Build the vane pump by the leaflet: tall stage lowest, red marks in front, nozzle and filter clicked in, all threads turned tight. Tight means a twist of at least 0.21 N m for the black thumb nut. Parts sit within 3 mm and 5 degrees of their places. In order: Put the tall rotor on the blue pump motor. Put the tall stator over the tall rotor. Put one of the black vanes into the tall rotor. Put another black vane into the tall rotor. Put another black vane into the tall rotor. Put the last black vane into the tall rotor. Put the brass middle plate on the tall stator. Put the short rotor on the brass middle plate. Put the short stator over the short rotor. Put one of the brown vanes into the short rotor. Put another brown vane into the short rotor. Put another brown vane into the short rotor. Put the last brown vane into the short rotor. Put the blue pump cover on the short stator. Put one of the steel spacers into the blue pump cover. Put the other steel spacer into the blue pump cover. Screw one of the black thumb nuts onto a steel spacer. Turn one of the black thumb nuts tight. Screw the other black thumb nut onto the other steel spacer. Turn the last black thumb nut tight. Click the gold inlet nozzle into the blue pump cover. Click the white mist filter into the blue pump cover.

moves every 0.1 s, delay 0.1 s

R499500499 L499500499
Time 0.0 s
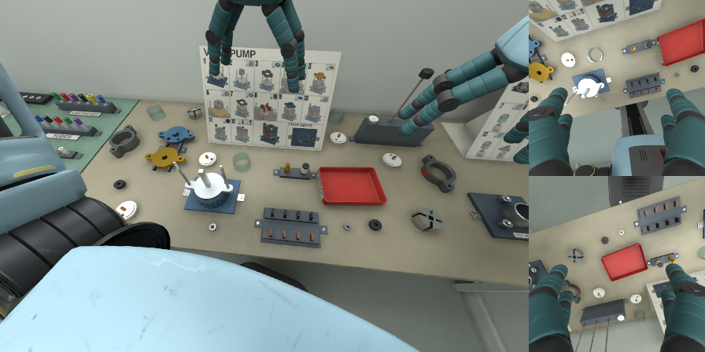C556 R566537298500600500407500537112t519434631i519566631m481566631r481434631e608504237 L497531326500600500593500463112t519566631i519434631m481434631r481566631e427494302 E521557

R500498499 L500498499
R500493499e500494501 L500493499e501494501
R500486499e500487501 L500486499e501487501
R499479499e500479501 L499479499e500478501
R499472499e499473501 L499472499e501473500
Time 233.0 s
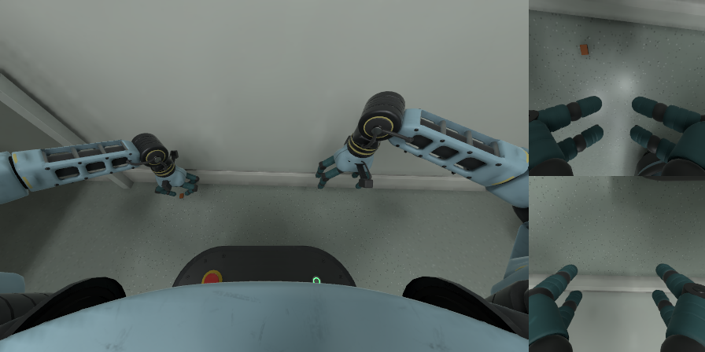C556 R554604320500600500400500500092t519446631i519554631m481554631r481446631e616557277 L427638329500600499600500506028t518522609i519478609m481478610r481522609e383549276 E500557

L481531507
L481531508501498500500
L481531507501498500500
L481531508501498501500
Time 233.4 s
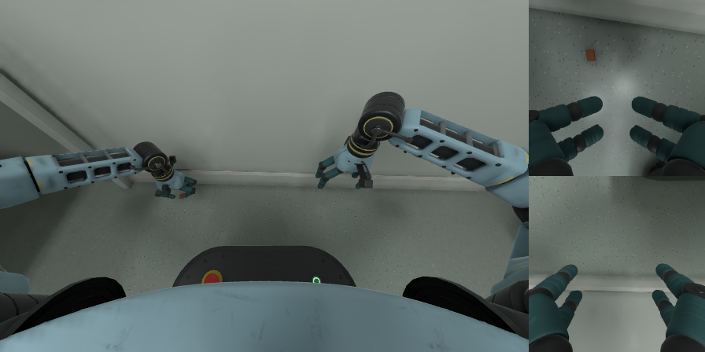C556 R554605320500600500400500500092t519446631i519554631m481554631r481446631e616557277 L421648331500600500600500509028t518522609i519478609m481478610r481522609e384552278 E500557

L481531507500498501500
L481531507500498501500
L482529507
L483527507501498500500
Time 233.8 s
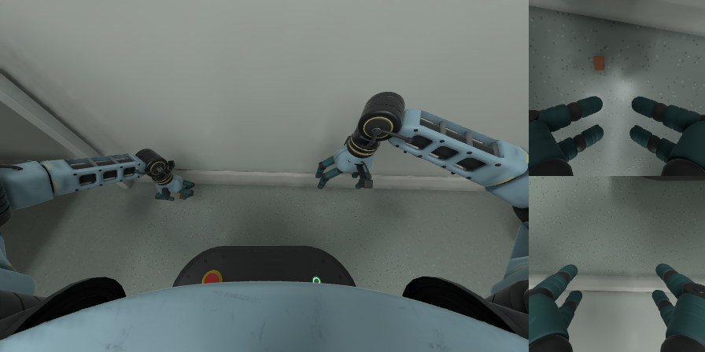C556 R554605320500600500400500500092t519446631i519554631m481554631r481446631e616557277 L415658333500600499599500511028t518522609i519478609m481478610r481522609e386556280 E500557

L485524506
L487521505
L489516504
L492512503
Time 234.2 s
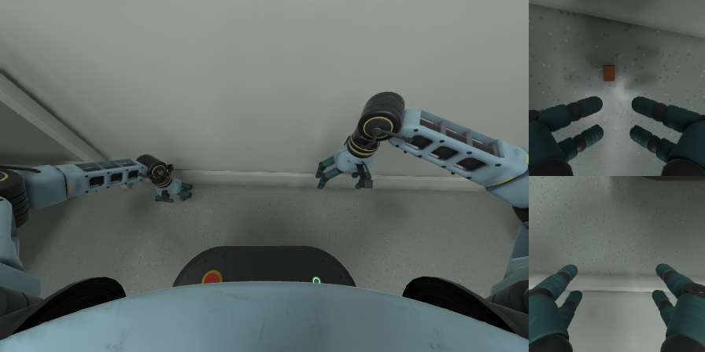C556 R554605320500600500400500500092t519446631i519554631m481554631r481446631e616557276 L410666335500600500599500513028t518522609i519478609m481478610r481522609e388560282 E500557

L495507502
hold
hold
hold
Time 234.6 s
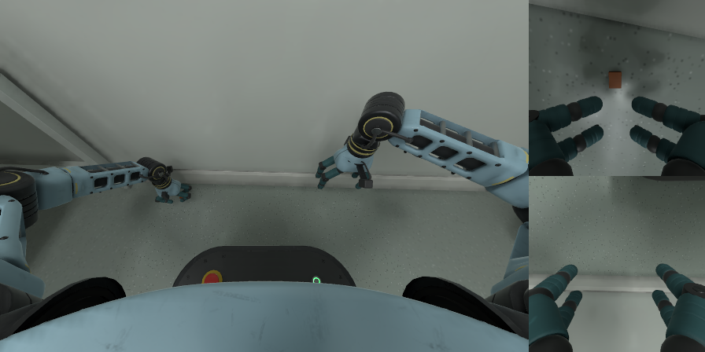C556 R554605320500600500400500500092t519446631i519554631m481554631r481446631e616557276 L408669336500600500599500513028t518522609i519478609m481478610r481522609e390562283 E500557

hold
hold
hold
L500499501
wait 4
L499507500500499500500
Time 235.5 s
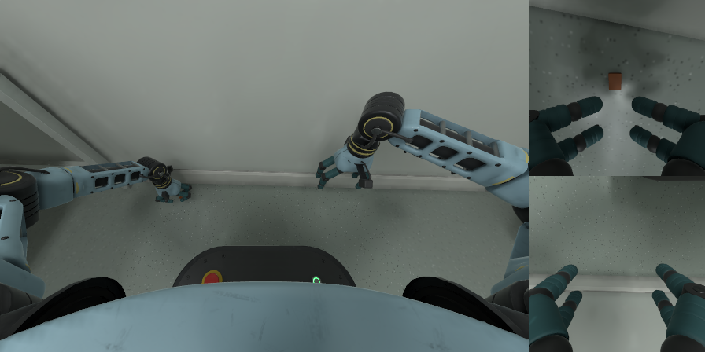C556 R554605320500600500400500500092t519446631i519554631m481554631r481446631e616557276 L408669336500600500599500513028t518522609i519478609m481478610r481522609e390562283 E500557

L498514500
L498518500
L498518500500499500500
L500517500
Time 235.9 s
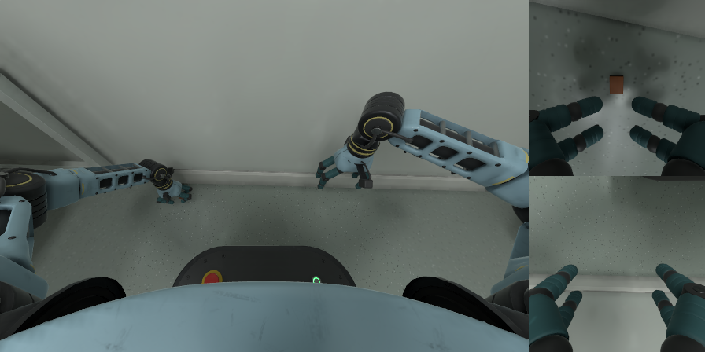C556 R554605320500600500400500500092t519446631i519554631m481554631r481446631e616557276 L408673336500600500599500514028t518522609i519478609m481478610r481522609e391564284 E500557

L500516500
L500516500
L500515500
hold
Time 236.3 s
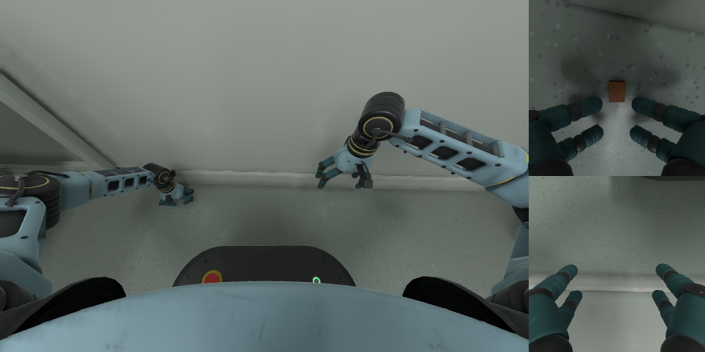C556 R554605320500600500400500500092t519446631i519554631m481554631r481446631e616557276 L408678336500600500599500514028t518522609i519478609m481478610r481522609e394568285 E500557

L500506500
hold
Lm500501500
Li500500501
hold
L500503500m500501501
L500501500r500499501
L500499500t500500501
L500498501
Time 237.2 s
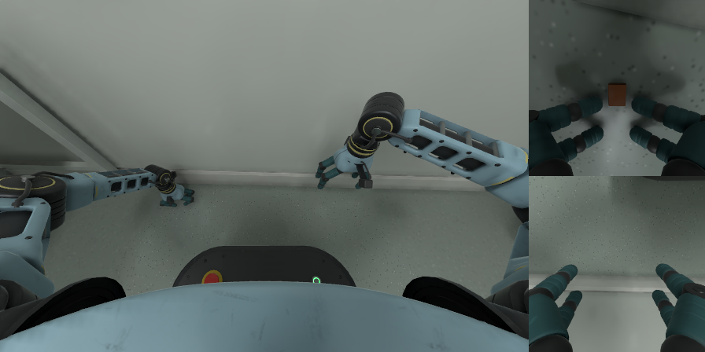C556 R554605320500600500400500500092t519446631i519554631m481554631r481446631e616557277 L407679337500600500599500514027t518522609i519478609m481478609r481522609e394569285 E500557

L500497501m500501501
hold
hold
L500498500r500501500
Lm500499500
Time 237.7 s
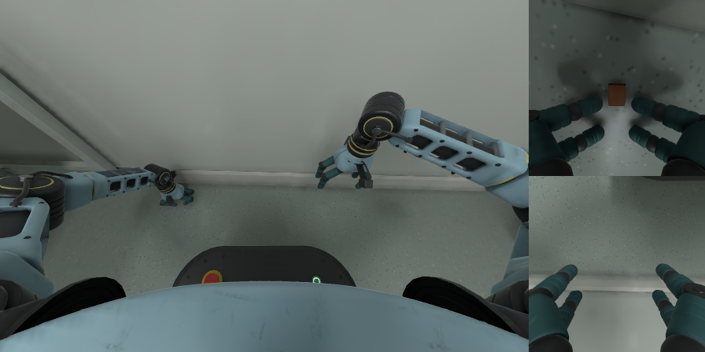C556 R554605320500600500400500500092t519446631i519554631m481554631r481446631e616557277 L408679337500600500599500514027t518522609i519478609m481479610r481521609e394569285 E500557

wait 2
Lt500495500i500505500m500506500r500495500
hold
Lt500495500i500505500r500495500
Lt500495500i500505500m500506500r500495500
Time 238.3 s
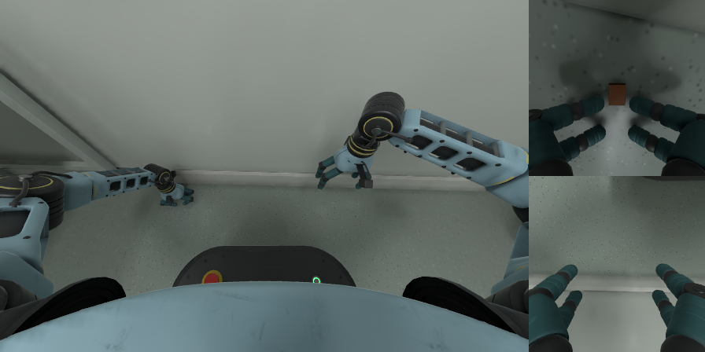C556 R554605320500600500400500500092t519446631i519554631m481554631r481446631e616557277 L408678337500600500599500514021t518518610i519481610m481482610r481519609e394568285 E500557

Lt500495500i500505500m500506500r500495500
Lt500495500i500505500m500506500r500495500
Lt500495500i500505500m500506500r500495500
Lt500500499i500500499m500506499r500495499
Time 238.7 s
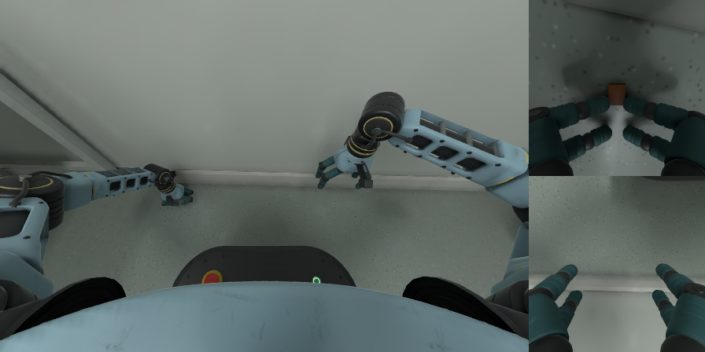C556 R554605320500600500400500500092t519446631i519554631m481554631r481446631e616557277 L408678337500600500599500514011t518513610i519486610m481488610r481514609e394568285 E500557

Li500500499m500506499r500495500
Lr500495500
Lm500503500r500495500
Li500501499m500501499r500499499
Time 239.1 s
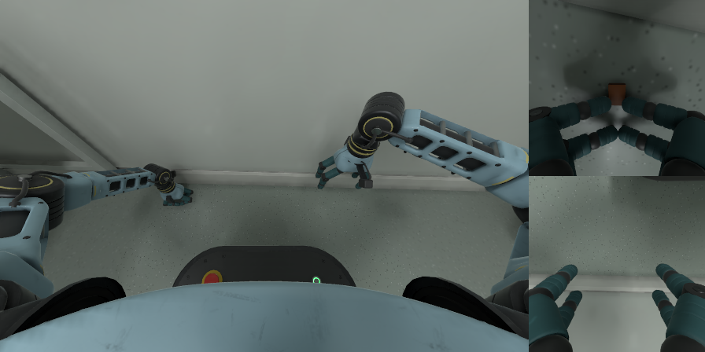C556 R554605320500600500400500500092t519446631i519554631m481554631r481446631e616557277 L407678337500600500599500514010t518513609i519487609m481494609r481509609e394568285 E500557

Lt500498499i500504498m500503497r500497497
Lt500497499m500504497
hold
L500499500i500503498
Lt500497499i500504498m500504497r500496497
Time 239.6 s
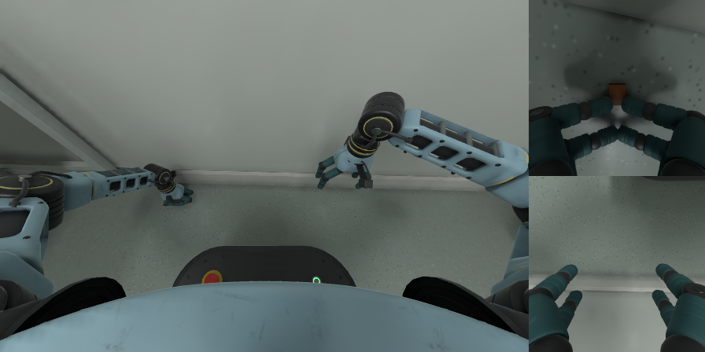C556 R554605320500600500400500500092t519446631i519554631m481554631r481446631e616557277 L408678337500600500599500514007t518512608i519488608m481495608r481507609e394568285 E500557

L500498500t500497498i500505497m500505496
Lt500496498i500506497m500506496r500495496
L500497500i500507496r500494496
L500496500t500496497m500506496
L500495500
L501491499
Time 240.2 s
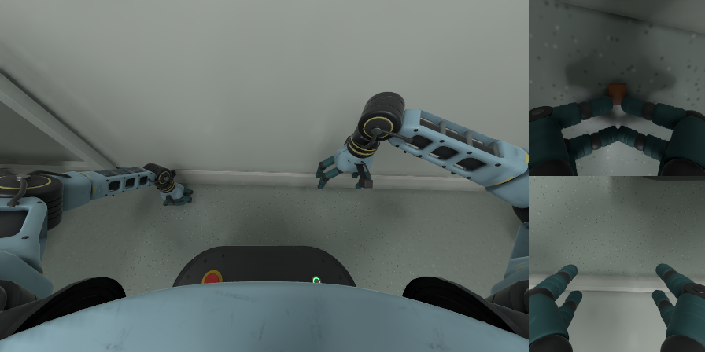C556 R554605320500600500400500500092t519446631i519554631m481554631r481446631e616557277 L408678337500600500599500514007t518511609i519488609m481496608r481507608e394568285 E500557

L502483499
L506471497e488479496
L512457495
L519446491
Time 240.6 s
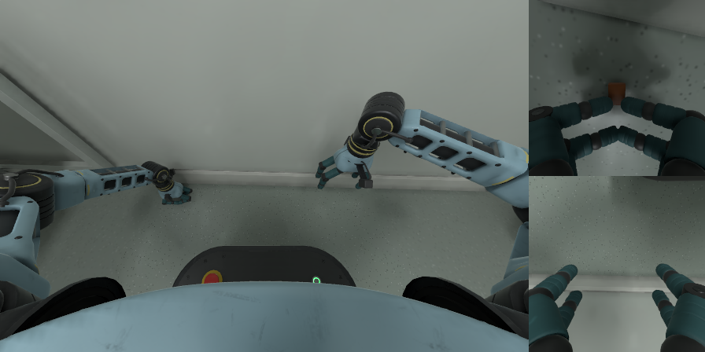C556 R554605320500600500400500500092t519446631i519554631m481554631r481446631e616557276 L408674336500600500599500514007t519511608i519488609m481496608r481507608e392565284 E500557

L525439489
L528435487
L530433487
L530433486
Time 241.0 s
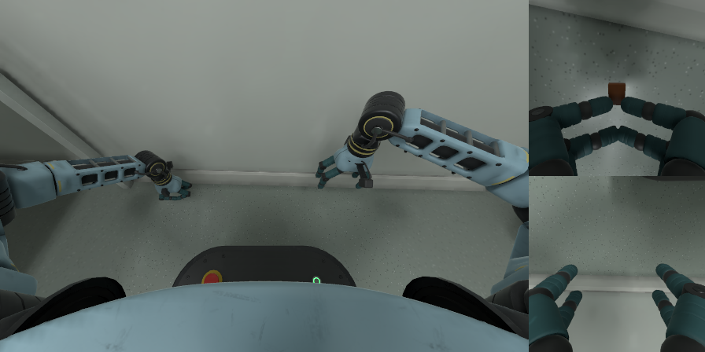C556 R554604320500600500400500500092t519446631i519554631m481554631r481446631e616557277 L414657334500600501599500514007t519511608i519488609m481496608r481507608e386555280 E500557

L530433486
L530433486
Re500500500 L530432486e494479491
L531433486
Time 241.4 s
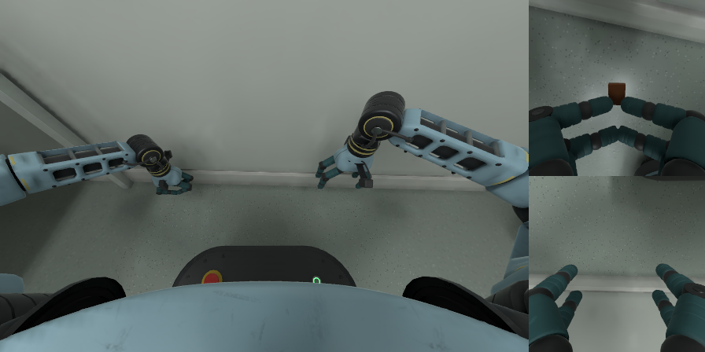C556 R554604320500600500400500500092t519446631i519554631m481554631r481446631e616557277 L423637330500600501599500514007t519511608i519488609m481496608r481507608e382549275 E500557

L533434485t500496498i500508494
L536438483
L541444482
L540455481
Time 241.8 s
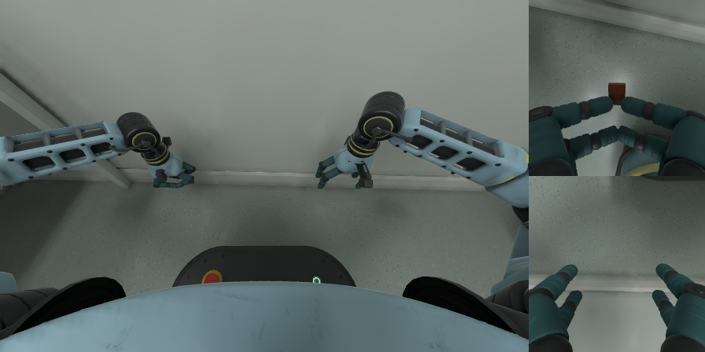C556 R554605320500600500400500500092t519446631i519554631m481554631r481446631e616557277 L433617326500600501599500514007t519511609i519488609m481496608r481507608e381543273 E500557

L537467483
L527479487
L517489492
hold
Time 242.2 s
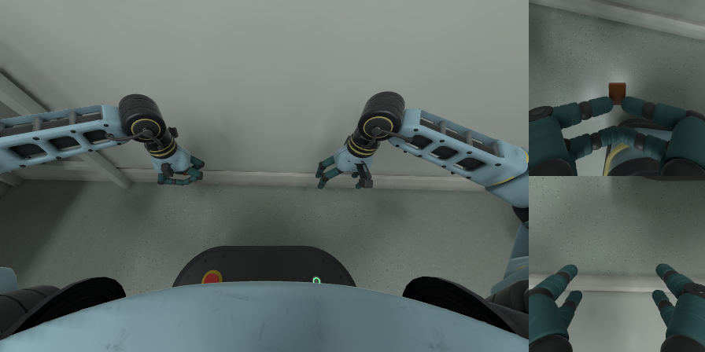C556 R554605320500600500400500500092t519446631i519554631m481554631r481446631e616557277 L444605320500600500599500514007t519512609i519489608m481496608r481507608e383539276 E500557

hold
hold
hold
hold
B498502504
